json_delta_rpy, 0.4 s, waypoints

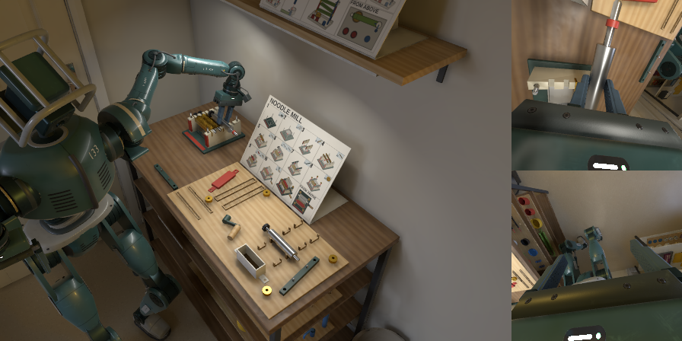R 281 -265 1114, -1 0 -100, -26 -97 0, 110. L 51 648 946, -8 -34 -94, -25 -90 35, 27. Base. Camera 990 -342 1854, -47 60 -65, 79 61 0

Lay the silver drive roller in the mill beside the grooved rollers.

{"right": {"position": {"x": 0.0, "y": -0.3, "z": 0.1}}, "left": {"position": {"x": -76.0, "y": 58.9, "z": -3.6}, "rotation": {"roll": -2.6, "pitch": 1.3, "yaw": 0.0}, "grip": 0.00}, "base": {"forward": 0.2, "left": 0.0, "turn_left": 0.0}}
